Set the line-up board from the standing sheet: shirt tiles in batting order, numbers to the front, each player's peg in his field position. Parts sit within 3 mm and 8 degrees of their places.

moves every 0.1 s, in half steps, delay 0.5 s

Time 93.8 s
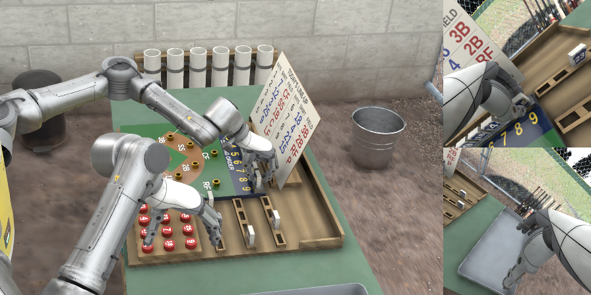C535 R490716476500600500598500518104t509490633i525612635m507613635r489613631e439704399 L540782612501600503400502491027t515471634i526428635m507428635r489457570e437732656

L435502415498496502500
L434504413
L435504415498498502500
L437504420498496502500
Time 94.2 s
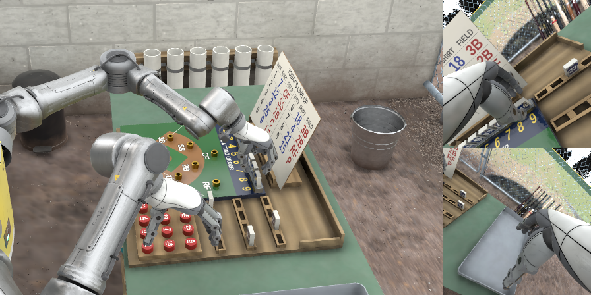C535 R490716476500600500598500518104t509490633i525612635m507613635r489613631e439704399 L534773604502600502401502488034t514474634i526424635m507424635r489457571e437727656

L445504427
L452502436498498502500e524498470
L460504449498498502500
L468506460498498502500
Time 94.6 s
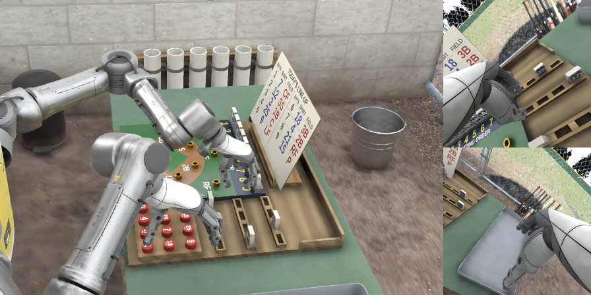C535 R490716476500600500598500518104t509490633i525612635m507613635r489613631e440704399 L521773586501600502401502486034t514474634i526424635m507424635r489457571e440727653

L478508475
L486508486500498500500
L493506495
hold
